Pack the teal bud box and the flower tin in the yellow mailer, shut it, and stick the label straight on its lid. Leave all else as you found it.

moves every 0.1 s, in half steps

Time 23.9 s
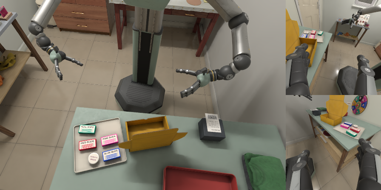C558 R398701417571537441441488421126t500425645i523574647m500574647r477574647e379634517 L561679384406534494490490599126t500576645i523426647m500426647r477426647e638634462

R501498502 L501498502
R501492502 L501492502
R501478502e500482500 L501478502e500482500
R499464503e499464498 L499464503e499464498
R499452503e499456498 L500454504e499456498
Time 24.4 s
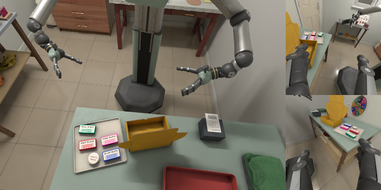C558 R398695417571537441441488421126t500425645i523574647m500574647r477574647e379629518 L560673384406534494490490599126t500576645i523426647m500426647r477426647e638630462

R501454502e500458500 L502454503e500458500
R501460502e501460497 L501460502e499460498
R501476502e501470495 L501476502e498468497
hold
hold
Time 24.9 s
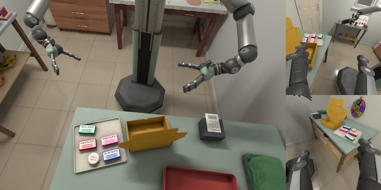C558 R398688417571537441440488421126t500425645i523574647m500574647r477574647e379621517 L561666384406534494490490599126t500576645i523426647m500426647r477426647e638621461

R501498502
hold
hold
B503499498
B511497492
B524494482
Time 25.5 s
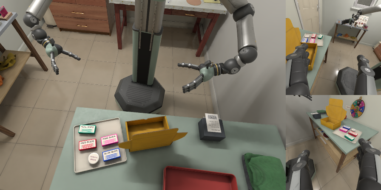C558 R396688417571537440440487421126t500425645i523574647m500574647r477574647e379621517 L559666383406534495491491599126t500576645i523426647m500426647r477426647e637621459

B536491473
B546489466
B551487462
B552486462
B548487464
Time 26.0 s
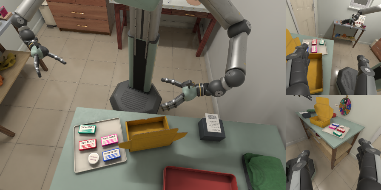C558 R374688409563537432430488429126t500425645i523574647m500574647r477574647e369621511 L531667354406534507504490599126t500576645i523426647m500426647r477426647e618621421

B541490469
B531492475
B519495485
B507498494
hold
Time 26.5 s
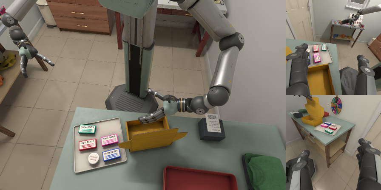C558 R359689407557537427425488435126t500425645i523574647m500574647r477574647e363621510 L511666340407535514512490599126t500576645i523426647m500426647r477426647e604621400

hold
hold
hold
hold
hold
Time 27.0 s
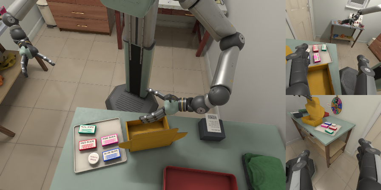C558 R360688408557537427425488435126t500425645i523574647m500574647r477574647e363621509 L512666341407534514512490599126t500576645i523426647m500426647r477426647e604621399

hold
hold
R519500494503504501500t500502500i500498500m500498500r500498500 L496498505498496497500t500498500i500502500m500502500r500502500
R536502479506508503500t500505500i500495500m500495500r500495500 L486500503495492496500t500494500i500506500m500506500r500506500
R548504468509512504500t500508500i500492500m500492500r500492500 L479500503493488492500t500491500i500509500m500509500r500509500
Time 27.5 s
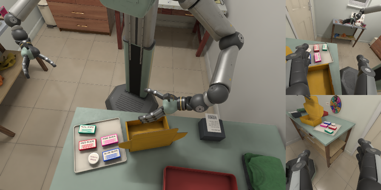C558 R364689405555540426423489437126t500427645i523571647m500571647r477571647e366623511 L511666341407536511509492599126t500573645i523429647m500429647r477429647e604623402

R553504463512514505500t500510500i500490500m500490500r500490500 L474498503492486491500t500490500i500510500m500510500r500510500
R550504462512512505500t500505501i500499500m500499500r500499500 L470498503491482489500t500490500i500510500m500510500r500510500
R540504465509512504500t500514503i500494502m500494502r500494502 L465500504490480487500t500492500i500511500m500511500r500511500
R537506467508512502500t500498499i500499499m500499499r500499499 L460500502489480485500t500493500i500511500m500511500r500511500
R535506468508510502500t500500498i500497499m500497499r500497499 L458498499489480485500t500494500i500511500m500511500r500511500
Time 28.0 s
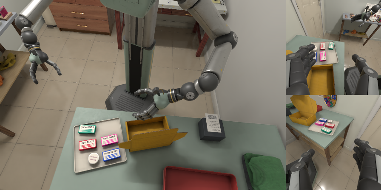C558 R375691396546548425417492444108t500438647i523563648m500563648r477563648e374631513 L503667341411546495494499600100t500561646i523443647m500443647r477443647e603628411

R539506464509510504500t500498498i500499499m500499499r500499499 L452500497492480486500t500494500i500511500m500511500r500511500
R543506459511512503500t500505500i500498500m500498500r500498500 L449502495492478486500t500493500i500504500m500504500r500504500
R541506463511512503500t500521502i500489502m500489502r500489502 L447502491492478486500t500492499i500504500m500504500r500504500
R538506466509512504500t500501500i500499500m500499500r500499500 L443502489492478486500t500491499i500504500m500504500r500504500
R538504466509512504500t500506500i500496500m500496500r500496500 L439502486492478486500t500499500i500501500m500501500r500501500
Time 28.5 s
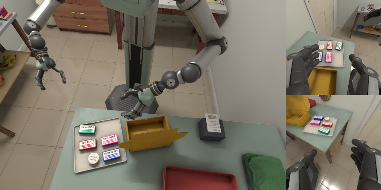C558 R385694385536557426412495453094t500445647i523557648m500557648r477557648e379638509 L489668338421556474475509596081t500552645i523454647m500454647r477454647e595637411

R537504467509510504500t500491498i500505499m500505499r500505499 L437502483495480487500t500493500i500506500m500506500r500506500
R539506464511512503500 L433504476499482487500t500501500i500501500m500501500r500501500
R541508463511512503500 L433508467502484487500t500496500i500501500m500501500r500501500
R541506463509512504500 L437510462503486489500t500495500i500502500m500502500r500502500
R540506465509512504500 L439510459506490490500t500483498i500509499m500509499r500509499
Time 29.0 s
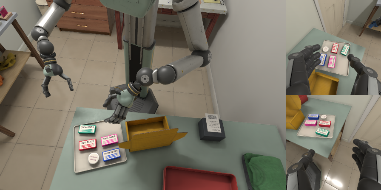C558 R396696374525565429407496463104t500439645i523560647m500560647r477560647e385645500 L469670330435565460459515590072t500547645i523457647m500457647r477457647e577647400

R538506466508510502500 L445512456509492492500t500498500i500499500m500499500r500499500
R537504467508510502500 L454514455512494493500t500501500i500497500m500497500r500497500
R540506465511512503500 L460518454513496495500i500495500m500495500r500495500
R543506462511512503500 L466518457513496495500
R543506462511512503500 L476518463511496496500
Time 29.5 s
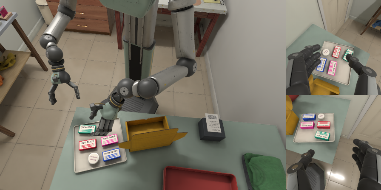C558 R407699364516572433404497473105t500438645i523560647m500560647r477560647e392652489 L456675317442573464455508589069t500544645i523457647m500457647r477457647e557648384

R540506465509510504500 L485518469509496495500
R539506468509510504500 L489524472508494493500
R537504467509510504500 L488528468508490493500
R539506464509512504500 L490538462508488491500
R540508461511514503500e525506442 L491544459507486489500
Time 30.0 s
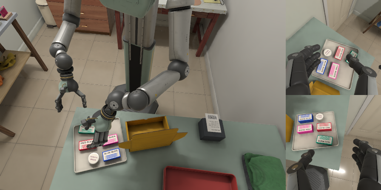C558 R416701355508578438402496482105t500438645i523560647m500560647r477560647e401657476 L452682308448579467450503586070t500544645i523457646m500457646r477457646e547645378

R541506463511512503500e519504441 L494548465506482487500
R538504466509510504500 L498550469504478486500
R538506469508510502500 L501548474502478487500
R538504466508512502500 L502544480502478487500
R543506462511512503500 L504538484500480488500
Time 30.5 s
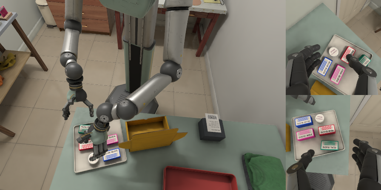C558 R427704343498585447400494493105t500438645i523560647m500560647r477560647e406657460 L452697298467587463434507575070t500544645i523457646m500457646r477457646e538644375

R546508455512514505500 L502534487499484489500
R543508459511512503500 L503526489499488491500
R532506472508508502500 L502516492499490494500
R518502487 L502508499
R503496498500502500500 L500500504499498498500
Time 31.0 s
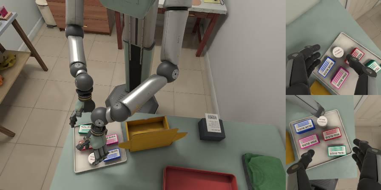C558 R437706334492589455400492502105t500438645i523560647m500560647r477560647e412654445 L453704294477588459427512567070t500544645i523457646m500457646r477457646e535643374

hold
hold
R499500503
hold
R500500504 L499498503
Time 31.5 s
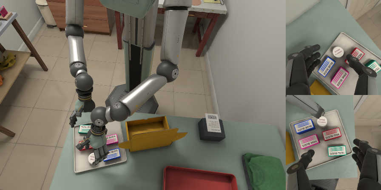C558 R437706334492589455400492502105t500438645i523560647m500560647r477560647e412654445 L453704295477588459427512567070t500544645i523457646m500457646r477457646e534643374

L498496504
hold
hold
hold
R495518503
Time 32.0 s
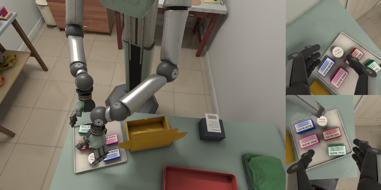C558 R437706334492589455400492502105t500438645i523560647m500560647r477560647e412654446 L453703295477588459427512567070t500544645i523457646m500457646r477457646e534643374

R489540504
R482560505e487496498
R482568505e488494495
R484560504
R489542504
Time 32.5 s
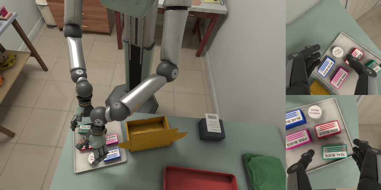C558 R432723335492589455400492502105t500438645i523560647m500560647r477560647e410654446 L453703295477588459427512567070t500544645i523457646m500457646r477457646e534643374

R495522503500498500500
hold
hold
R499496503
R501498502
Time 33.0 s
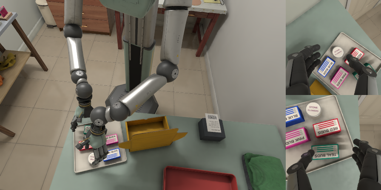C558 R432724335492589455400492502105t500438645i523560647m500560647r477560647e410654446 L453703295477588459427512567070t500544645i523457646m500457646r477457646e534643374

R505508501
R513516502500502500500
R513520502
R510522501
R504522500
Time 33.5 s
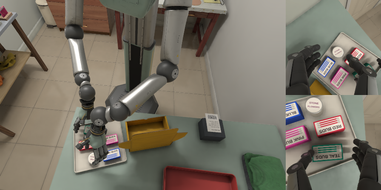C558 R434729335492589455400492502105t500438645i523560647m500560647r477560647e412653444 L453703295477588459427512567070t500544645i523457646m500457646r477457646e534643374

R501522502
R499528505
R498532508
R495532507
Rt500505503
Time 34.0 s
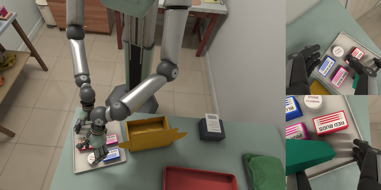C558 R434734335493589455400493502106t500436644i523560647m500560647r477563646e414653443 L453704295477588459427512567070t500544645i523457646m500457646r477457646e534643373

Rt500503501
Rr500497501
Rt500501500
Rt500502500i500499500m500499500r500497500
Rt500505500i500496500m500496500r500494500
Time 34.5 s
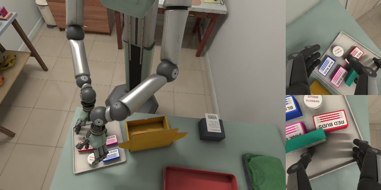C558 R434734335492589455400492502105t500437645i523560647m500560647r477562646e414653443 L453703295477588459427512567070t500544645i523457646m500457646r477457646e534643374

Rt500509500i500492500m500492500r500491500
Rt500512501i500490500m500490500r500488501
Ri500489500m500489500r500487501
Rt500508500i500489500m500489500r500486501
Rt500506500i500490500m500490500r500487501
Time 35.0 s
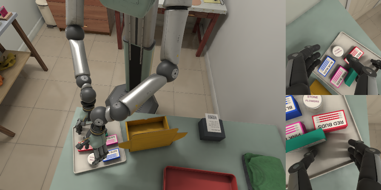C558 R434734335491589455400491502080t500448645i523546647m500546647r477552646e414653442 L453703295477588459427512567070t500544645i523457646m500457646r477457646e534643374

Rt500506500i500496500m500496500r500487501
Rt500507500i500496500m500496500r500494500
Rt500508500r500495500
Rt500502500r500495500
Rt500502500
Rt500503500r500494501
hold
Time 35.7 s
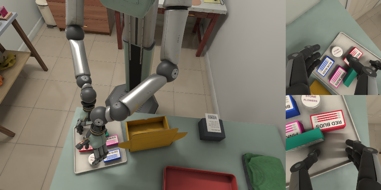C558 R434734335490589455400491502067t500456645i523541647m500541647r477548646e414653442 L453703295477588459427512567070t500544645i523457646m500457646r477457646e534643374

hold
hold
R500502504 L499500503
R500490504t500502500i500499500m500499500r500498501 L497512502
R500472504t500507499i500496499m500496499r500496500 L492524502
R500448504t500511498i500494499m500494499r500496499e484500509 L488538502
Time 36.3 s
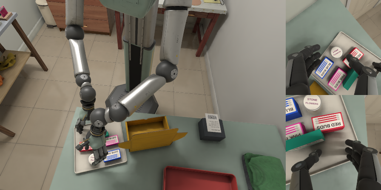C558 R434730335491589455400491502060t500461645i523539646m500539646r477544647e413653443 L451708295477588459427512567070t500544645i523457646m500457646r477457646e533643374

R498432508498502501500t500499500i500501500m500501500r500495500 L484548504
R492428518501506509500r500497500 L483552503
R485430534503512514500 L483550503e470490492
R479430544506518519500 L487540505
R473430545507522521500 L492526502
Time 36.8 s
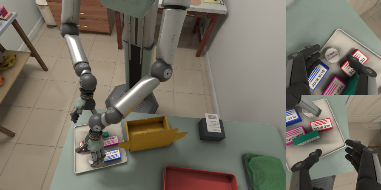C558 R430710342476588459403480512064t500459645i523540647m500540647r477541647e406653447 L447721295478588459427512567070t500544645i523457646m500457646r477457646e527642373

R468438532504520516500 L497514502
R463448516502514508500 L499502503
R459460509500510500500
R456470511499506494500
R445476534496504489500
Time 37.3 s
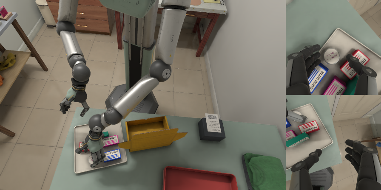C558 R419698347471588463405478522064t500459645i523540647m500540647r477541647e400652450 L447722295477588459427512567070t500544645i523457646m500457646r477457646e526642373

R440480555492502486500
R440484571491502489500
R444486583491500492500
R451488583490500494500
R459490577491502496500
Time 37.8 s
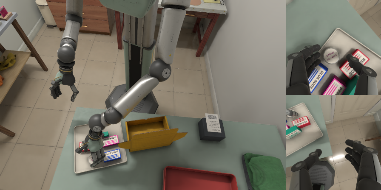C558 R404694368479587455404489524064t500459645i523540647m500540647r477541647e403658479 L447722295478588459427512567070t500544645i523457646m500457646r477457646e526642373

R468494560494502497500e525502571
R480496541
R490496519
R497498506
hold
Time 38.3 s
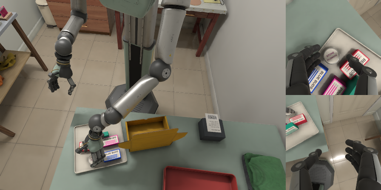C558 R400694375480586454404491525064t500459645i523540647m500540647r477541647e408658491 L447722295478588459427512567070t500544645i523457646m500457646r477457646e526642373

hold
hold
hold
R503498501 L502498503
R504496500 L504498502
L504498502
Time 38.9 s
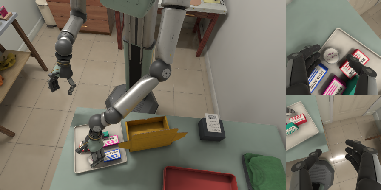C558 R401694375480586454404491525064t500459645i523540647m500540647r477541647e408658490 L447722295478588459427512567070t500544645i523457646m500457646r477457646e526642373

hold
hold
hold
L505508497
L507518492
L505522493
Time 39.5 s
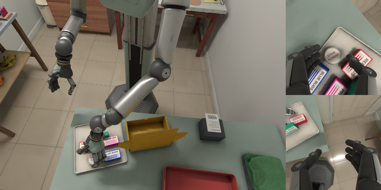C558 R401693375480586454404491525064t500459645i523540647m500540647r477541647e407658490 L448724294478588459426512567070t500544645i523457646m500457646r477457646e525642373

L506522494
L503520498
L501518502
L502518503
L502516503
